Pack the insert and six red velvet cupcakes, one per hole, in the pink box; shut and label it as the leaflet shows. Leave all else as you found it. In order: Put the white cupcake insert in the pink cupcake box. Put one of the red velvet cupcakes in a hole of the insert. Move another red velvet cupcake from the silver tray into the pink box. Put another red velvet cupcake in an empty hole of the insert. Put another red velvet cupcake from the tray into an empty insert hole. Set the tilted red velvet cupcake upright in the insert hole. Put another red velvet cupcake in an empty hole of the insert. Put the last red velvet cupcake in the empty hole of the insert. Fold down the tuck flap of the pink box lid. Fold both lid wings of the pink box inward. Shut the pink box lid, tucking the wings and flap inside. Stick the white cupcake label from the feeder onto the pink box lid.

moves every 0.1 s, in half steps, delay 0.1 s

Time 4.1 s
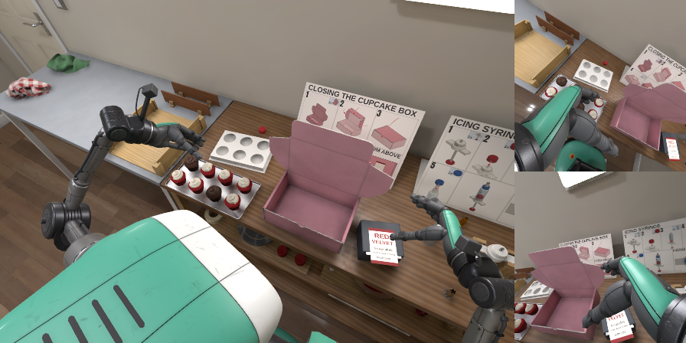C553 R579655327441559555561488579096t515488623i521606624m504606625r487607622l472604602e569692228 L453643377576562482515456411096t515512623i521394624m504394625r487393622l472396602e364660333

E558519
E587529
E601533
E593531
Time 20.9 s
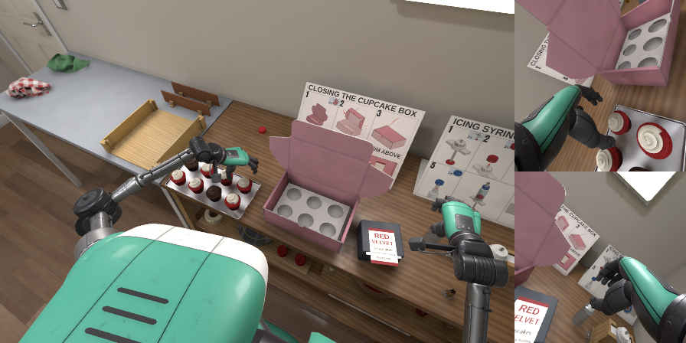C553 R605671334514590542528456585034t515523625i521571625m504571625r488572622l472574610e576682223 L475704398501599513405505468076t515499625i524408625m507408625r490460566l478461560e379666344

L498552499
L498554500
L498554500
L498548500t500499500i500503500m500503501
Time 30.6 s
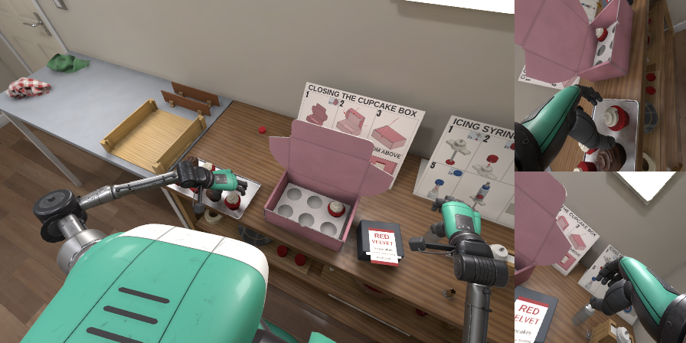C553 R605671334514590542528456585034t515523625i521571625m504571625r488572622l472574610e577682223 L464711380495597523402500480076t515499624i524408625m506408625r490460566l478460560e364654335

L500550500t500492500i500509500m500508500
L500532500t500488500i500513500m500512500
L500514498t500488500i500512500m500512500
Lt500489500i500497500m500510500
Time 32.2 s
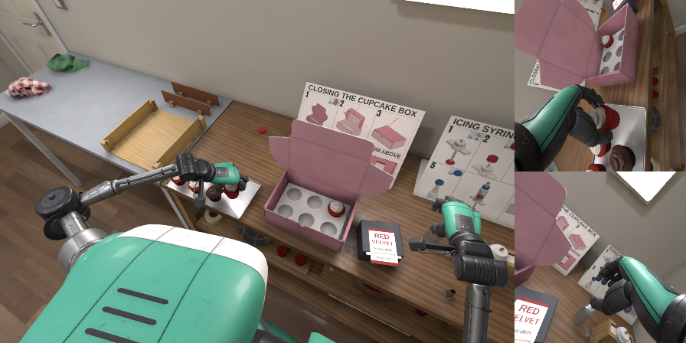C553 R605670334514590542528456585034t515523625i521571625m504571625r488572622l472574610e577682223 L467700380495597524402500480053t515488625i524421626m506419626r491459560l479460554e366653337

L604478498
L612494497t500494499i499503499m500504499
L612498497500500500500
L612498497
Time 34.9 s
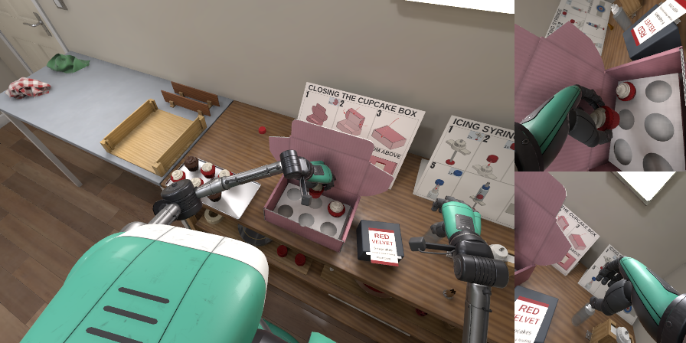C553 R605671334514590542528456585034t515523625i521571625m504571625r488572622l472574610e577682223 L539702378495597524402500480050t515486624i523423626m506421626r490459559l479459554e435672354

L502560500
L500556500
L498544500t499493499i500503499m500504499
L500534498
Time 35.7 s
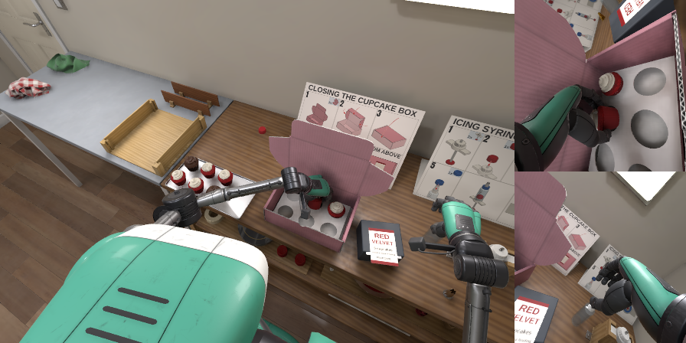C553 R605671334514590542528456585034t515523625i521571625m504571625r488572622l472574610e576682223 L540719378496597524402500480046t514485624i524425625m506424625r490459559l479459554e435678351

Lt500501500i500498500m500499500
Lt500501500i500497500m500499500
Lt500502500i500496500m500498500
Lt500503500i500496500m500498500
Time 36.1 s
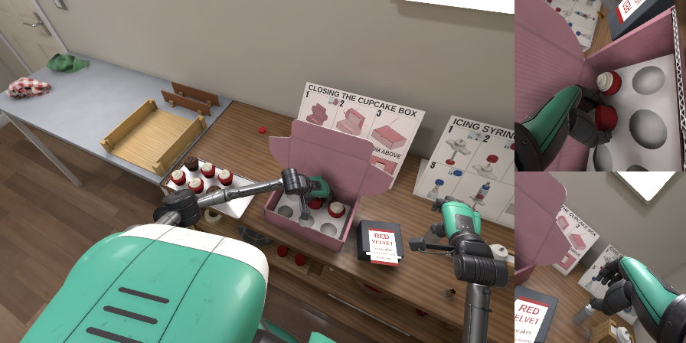C553 R605671334513590542528456585034t515523625i521571625m504571625r488572622l472574610e576682223 L540720378495597524402500480049t513486624i524423625m506421625r490459559l479459554e434678351

L498500500t500506500i500493500m500494500r500500501l500500501
Lt501505500i500494500m501493500r500500502l500501502
Ll500501504
Lm500498500r500500502
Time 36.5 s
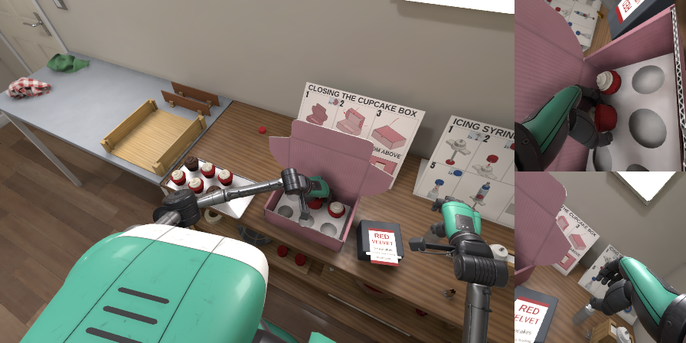C553 R605671334514590542528456585034t515523625i521571625m504571625r488572622l472574610e576682223 L540720378495597524402500480060t513491624i524416625m506416625r490459560l478460555e434679351

Lt501501500i500499500r500500502l501501503
Lr500500502l501500502
Lr500500502
Lr500500503l500500501
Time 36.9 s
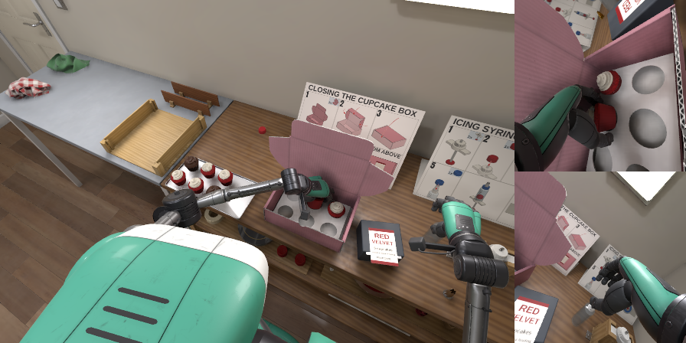C553 R605671334514590542528456585034t515523625i521571625m504571625r488572622l472574610e576682223 L540720378495597524402500480063t515492624i524414625m506414625r490459563l479461559e434678351

hold
L500496498r500501503
L499476496r500501503
L497450495r500501502
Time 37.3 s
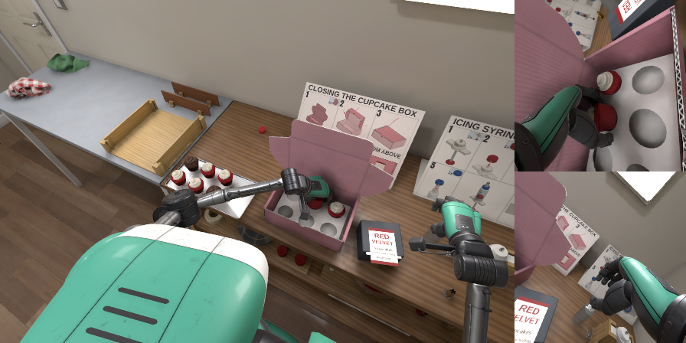C553 R605671334514590542528456585034t515523625i521571625m504571625r488572622l472574610e576682223 L539720378495597524402500480063t515492624i524414625m506413625r490459566l478461559e434678351

L493424489r500500499
L487412489t500502500i500498500m500498500r500500499
L461422499t500507500i500494500m500494500
L432444516i500494500
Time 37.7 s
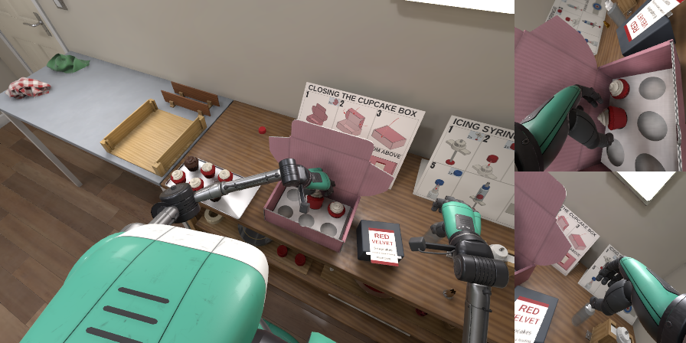C553 R605671334513590542528456585034t515523625i521571625m504571625r488572622l472574610e577682223 L538704376496597524402501480065t515493624i524413625m506413625r490460566l478461559e433675353

L410470529e421486514
L402488537
L399496542
L400498539500498500500
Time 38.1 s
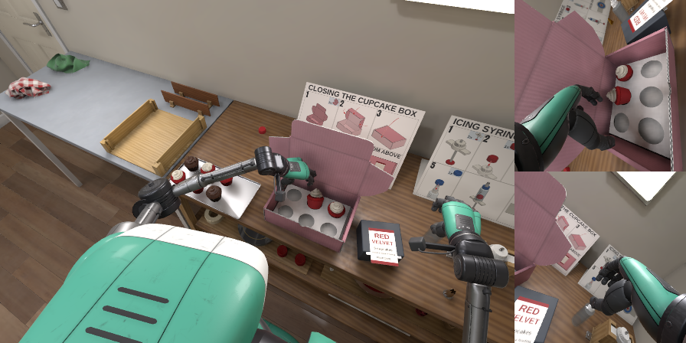C553 R605671334513590542528456585034t515523625i521571625m504571625r488572622l472574610e576682223 L519699382496597524402500480076t515499624i524408625m506408625r490460567l478461559e419672356

L400496539
L400496539
L400496539
L400496539
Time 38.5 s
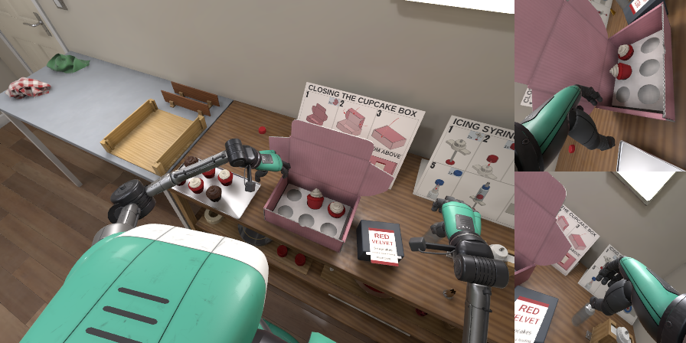C553 R605671334513590542528456585034t515523625i521571625m504571625r488572622l472574610e576682223 L499698391496597524402501479076t515499624i524408625m506408625r490460567l478461559e400670354

L400496539
L402496539e426464474
L402496539500500502500
L402494539
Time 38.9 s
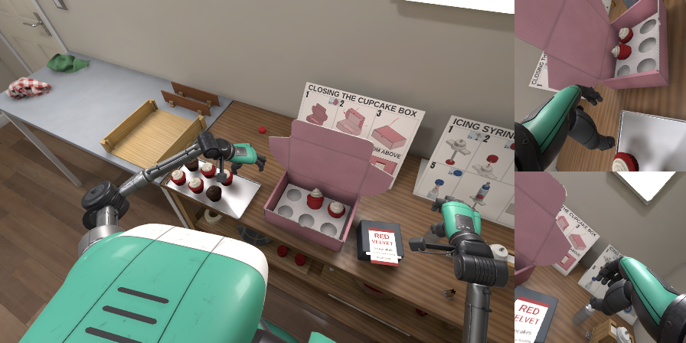C553 R605671334513590542528456585034t515523625i521571625m504571625r488572622l472574610e576682223 L478698399495597524402500479076t515499624i524408625m506408625r490460567l478461559e384665349

L404500537
L410508535
L431524528
L455536519
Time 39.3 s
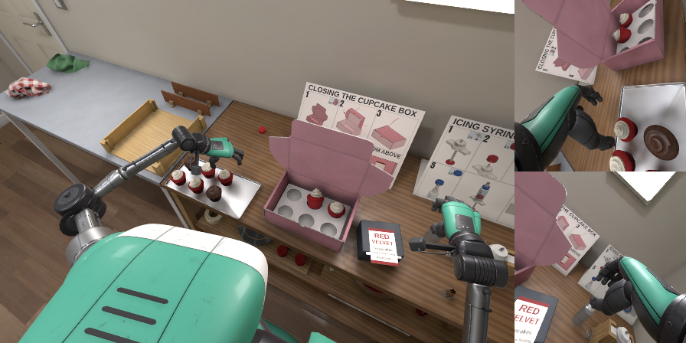C553 R605671334513590542528456585034t515523625i521571625m504571625r488572622l472574610e576682223 L459699407495597524402500479076t515499624i524408625m506408625r490460567l478461559e372658342

L479538509
L493528504
L500514500
hold
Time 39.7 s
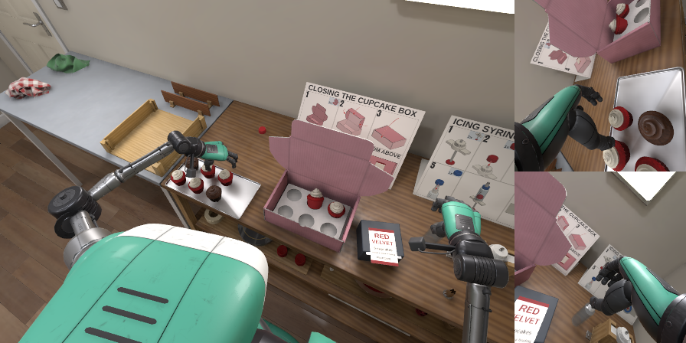C553 R605671334513590542528456585034t515523625i521571625m504571625r488572622l472574610e576682223 L455705409495597523402500479076t515499624i524408625m506408625r490460567l478461559e370657340

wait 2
L500500500
L500504500
L500524500
L500548500
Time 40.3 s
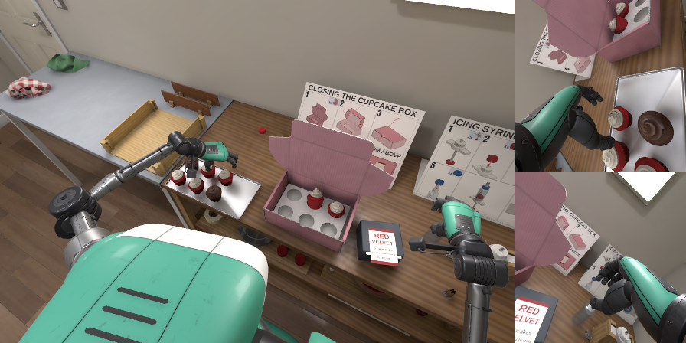C553 R605671334514590542528456585034t515523625i521571625m504571625r488572622l472574610e576682223 L455706409495597524402500479076t515499624i524408625m506408625r490460567l478461559e370658340

L500564500
L498564500t500495500i500503500m500503500
L498550500t500490500i500509500m500509500
L500530500t500486500i500512500m500512500
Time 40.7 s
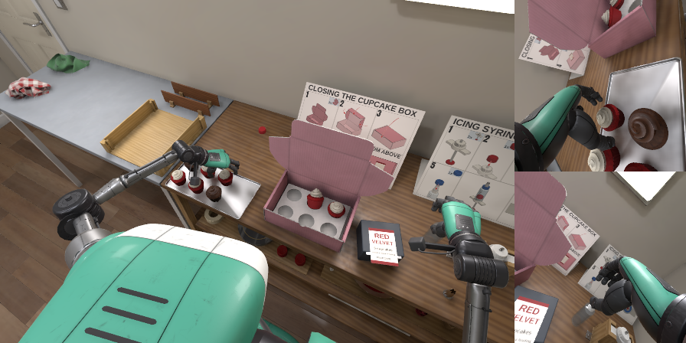C553 R605671334514590542528456585034t515523625i521571625m504571625r488572622l472574610e576682223 L455717409494597523402499479075t515498624i524408625m506408625r490460567l478461559e371661340

L500514500t500487500i500512500m500512500
Lt500498500i500501500m500501500
Lt501495500i500499500m500501500r500500498l501500499
Lr500500497l501500497
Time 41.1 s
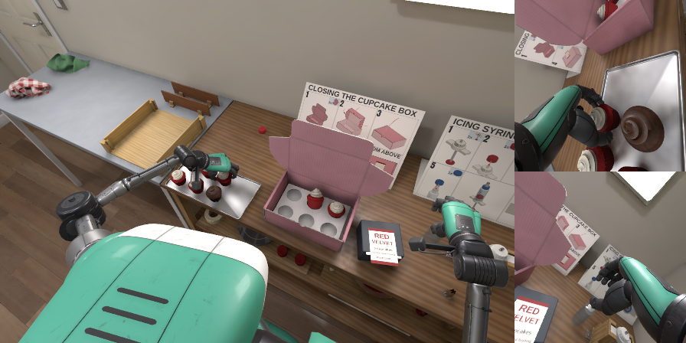C553 R605671334514590542528456585034t515523625i521571625m504571625r488572622l472574610e576682223 L455721409495597524402500479056t515489624i524419625m506418625r490460567l478461559e371662340

Lt500494500i500502500m500503500
Li500503500m500504500r500500497
L500494500i500504500r500500497l500500498
L500474500t500495500m500505499
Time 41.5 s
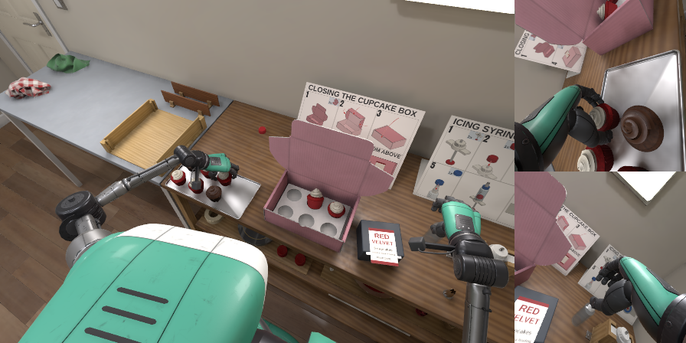C553 R605671334514590542528456585034t515523625i521571625m504571625r488572622l472574610e576682223 L455721409495597524402500479055t515487624i524418625m506417625r490460563l479461557e371662340

L502446500t500494500r500499497l500499498
L504420499
L507404496
L526404490
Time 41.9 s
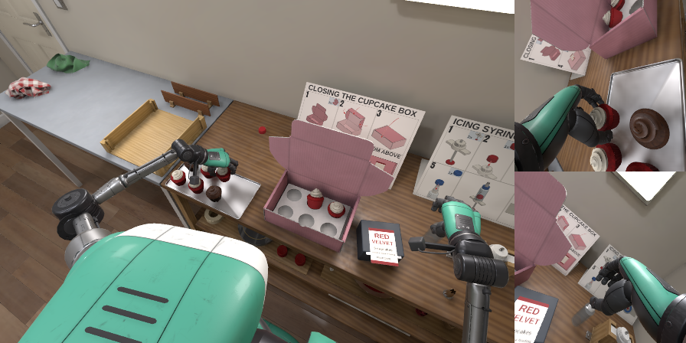C553 R605671334514590542528456585034t515523625i521571625m504571625r488572622l472574610e576682223 L455712409495597524402500479053t515487625i524420626m506418625r490459560l479460554e370660340

L551416482
L576448474r500499499l500499499e540512532
L592474471e551520535
L600492469
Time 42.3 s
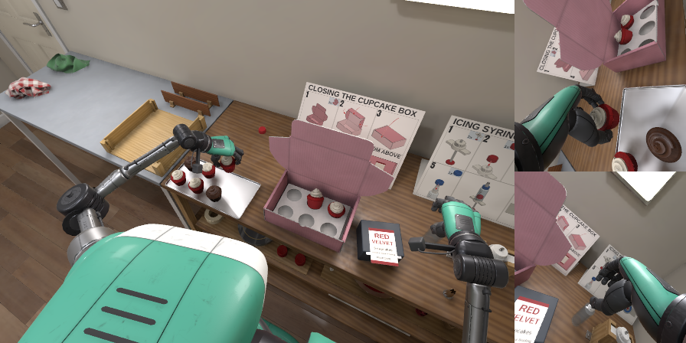C553 R605671334514590542528456585034t515523625i521571625m504571625r488572622l472574610e576682223 L465695406495597524402500479052t515486625i524420625m506419625r490459560l479460554e375659344

L601496466
L601498466
L601498466t499494499i500503500m500504500
L603500466
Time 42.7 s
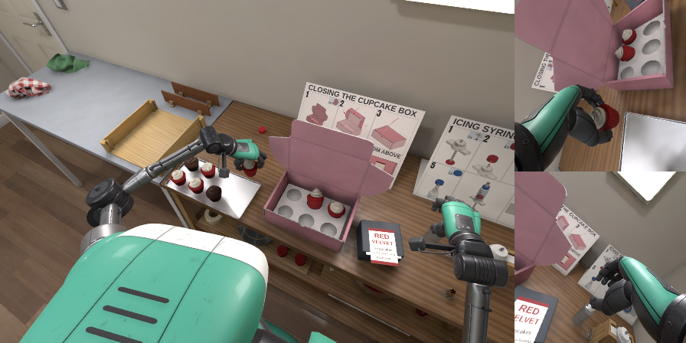C553 R605671334514590542528456585034t515523625i521571625m504571625r488572622l472574610e576682223 L485694399494597524402500479052t515486625i524420625m506419625r490458559l478459553e389665351

L601500466500498498500
L601498466
L597500467500500500500
L584510472
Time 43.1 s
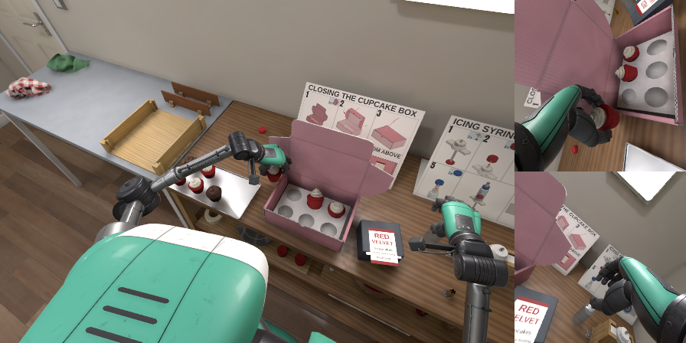C553 R605671334514590542528456585034t515523625i521571625m504571625r488572622l472574610e576682223 L504694393495597523402500478051t514485624i524421626m506419625r490458559l478459553e406669356

L565522481
L537528489
L514526497
L500516500
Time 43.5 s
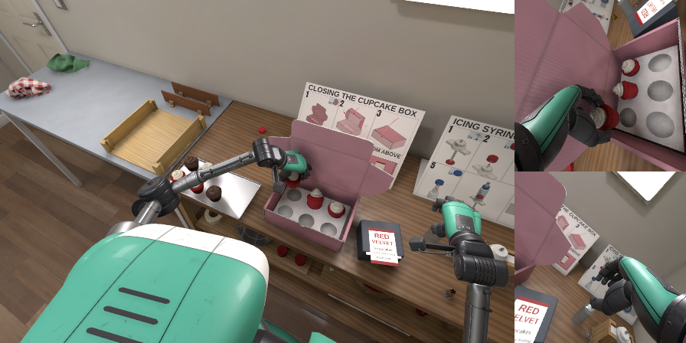C553 R605671334514590542529456585034t515523625i521571625m504571625r488572622l472574610e576682223 L520698387494597524402499479050t514485624i524421626m506420625r490458559l478459553e419671356

hold
L500498500
hold
hold
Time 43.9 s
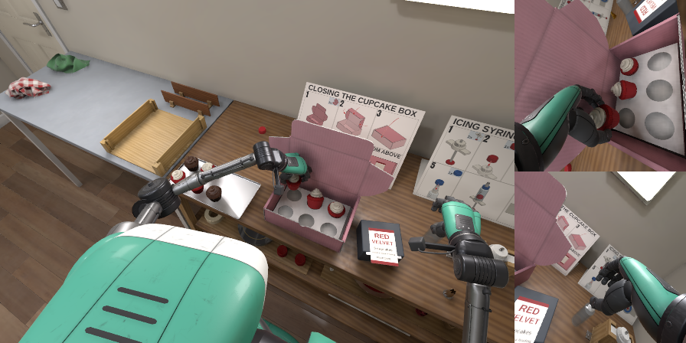C553 R605671334514590542528456585034t515523625i521571625m504571625r488572622l472574610e576682223 L521700387495597524402500479050t514485624i524421626m506420625r490458559l478459553e419672356

hold
L501518498t501494499i499503499m500504499
L505540497
L505558497
L502560500e496516491
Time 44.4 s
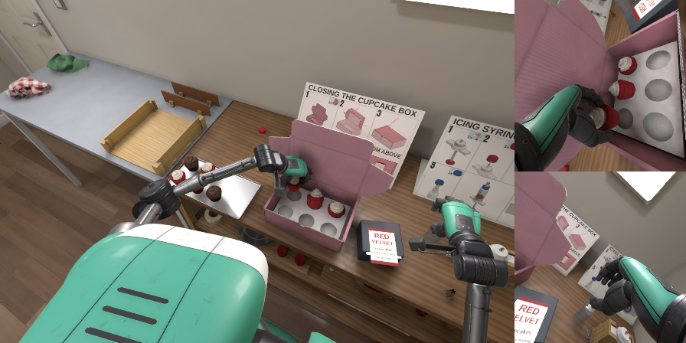C553 R605671334514590542528456585034t515523625i521571625m504571625r488572622l472574610e576682223 L521704387495597524402500479049t515485624i523422625m506420625r490458559l478459553e419673355

L500554500e494514493
L498542500e497512495
L500536500
L500530500
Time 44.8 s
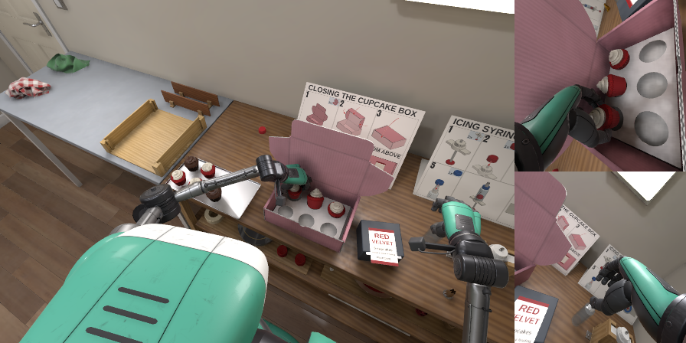C553 R605671334513590542528456585034t515523625i521571625m504571625r488572622l472574610e576682223 L522715387495597523402500479048t515484624i523422625m506420625r490458559l478459553e418676354

L500524498
L498516500t500496500i500501500m500503500
Lt500499500m500501500
L500502500t500501500i500499500m500499500
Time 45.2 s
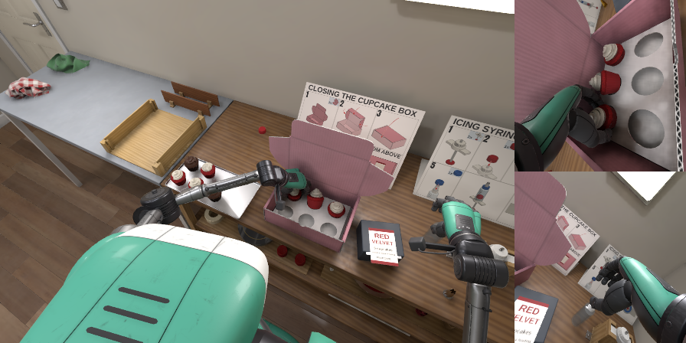C553 R605671334514590542528456585034t515523625i521571625m504571625r488572622l472574610e577682223 L522720387495597524402500479048t515484624i523422625m506420625r490458559l478459553e418678352

Lt500501500i500498500m500498500
Lt500502500m500498500
Lt500502500i500497500m500497500
Lt500506500i500495500m500495500r500500501l500500501
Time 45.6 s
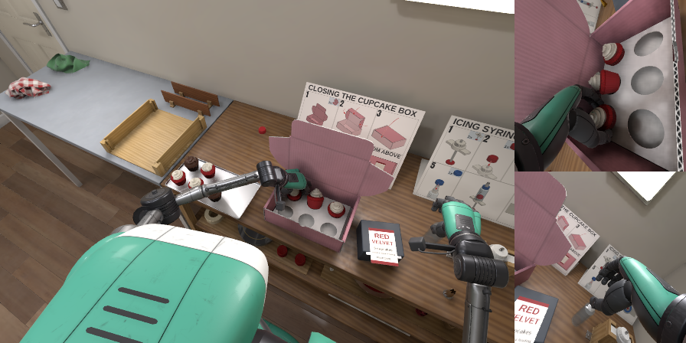C553 R605671334514590542528456585034t515523625i521571625m504571625r488572622l472574610e577682223 L522721387495597524402500479051t515486624i523420625m506419625r490458559l478459553e418678352

Li500495500r500502503l500502503
Lr500501505l500501504
Ll500500503
Lr500499503l500500502
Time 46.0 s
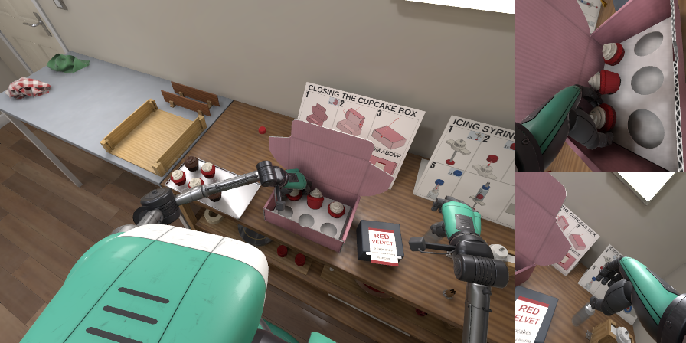C553 R605671334514590542528456585034t515523625i521571625m504571625r488572622l472574610e577682223 L522721387495597524402500479062t515492624i523415625m506414625r490460562l478460556e418678352

Lr500500502l500500502
Lr500500502
hold
Ll501501501
L500494498
L499474496
L500448492
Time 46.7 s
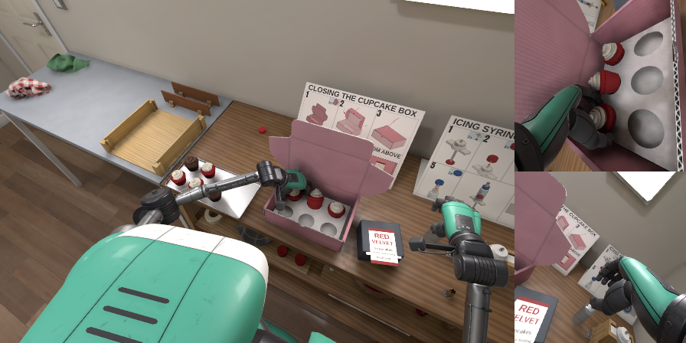C553 R605671334514590542528456585034t515523625i521571625m504571625r488572622l472574610e577682223 L522720387495597524402500479063t515492624i523415625m506414625r490459566l479461559e418678352

L497422488
L491410488t500502500i500498500m500498500
L461422501498498499500t500507500i500493500m500494500
L430446516494496499500
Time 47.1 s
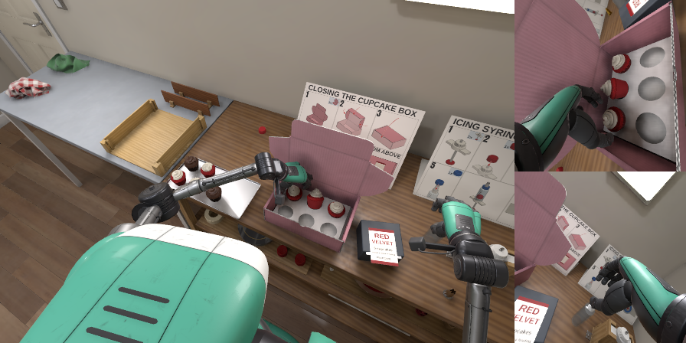C553 R605671334514590542528456585034t515523625i521571625m504571625r488572622l472574610e577682223 L521706385495597524402500479063t515492624i523414625m506414625r490459566l479461560e417674355

L407472532491494498500
L400488539491494498500e418480492
L399496544491494498500
L399496544491494498500
